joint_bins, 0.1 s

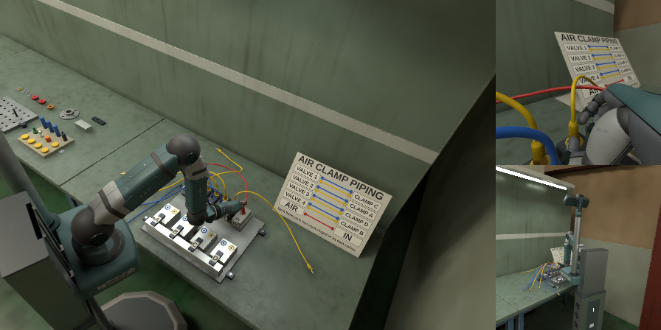R joints 2 55 126 -69 51, 606 21 74, 61 45 -65, 73 -64 24, 13, tips 18 27 107, 18 67 107, 6 44 74. Torso joints 700. Base. Camera 44 -645 1156, 48 53 -70, 79 -60 9

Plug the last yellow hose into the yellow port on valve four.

130 121 135 127 129 34 128 128 128 128 128 128 128 128 128 128 128 128 128
